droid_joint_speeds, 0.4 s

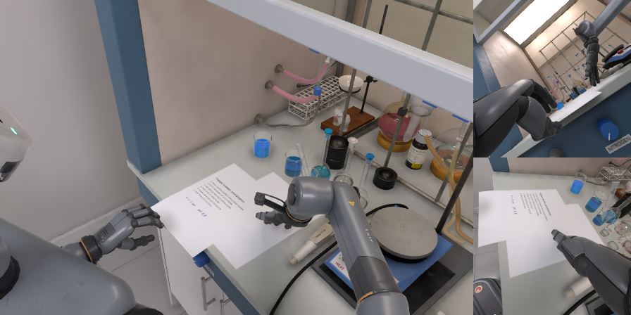R joints 39 55 -39 90 -106 74 -162, 523 -142 35, -42 11 -90, 87 34 -37, 27, tips 58 103 74, 33 140 100, 6 153 101, -22 144 97. L joints -35 13 -18 114 -40 19 43, 448 140 20, 74 -35 -57, -52 23 -82, 28, tips 16 -24 124, 26 -69 124, 6 -69 125, -15 -70 121. Torso joints 709. Camera -49 -346 799, 69 35 -63, 46 -89 1

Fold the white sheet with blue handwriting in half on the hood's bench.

[0.00, 0.01, 0.00, 0.01, 0.00, 0.00, 0.00, 0.73, 0.000, 0.000, 0.000, 0.000, 0.000, 0.000, 0.000, 0.000, 0.000, 0.000, 0.000, 0.000, 0.15, -0.30, 0.07, -0.50, 0.49, 0.76, -0.66, 0.71, 0.000, 0.000, 0.000, 0.000, 0.000, 0.000, 0.000, 0.000, 0.000, 0.000, 0.000, 0.000, -0.002]
